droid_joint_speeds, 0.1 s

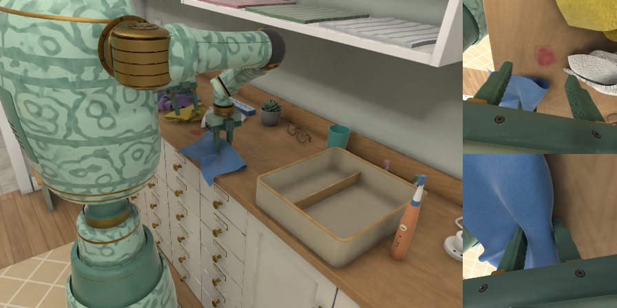R joints 93 0 -126 85 -106 64 -16, 409 15 29, 0 0 -100, 100 -10 0, 34. L joints 78 64 -101 109 111 -60 -36, 403 244 80, 1 -42 -91, 100 0 1, 70. Torso joints 386. Base. Camera -200 -851 600, 52 70 -49, 81 -58 3

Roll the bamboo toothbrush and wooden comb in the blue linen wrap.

[0.05, 0.02, 0.03, -0.05, 0.08, 0.04, -0.12, 0.72, 0.00, 0.00, 0.00, 0.00, 0.00, 0.00, 0.00, 0.36, 0.000, 0.000, 0.000, 0.00]
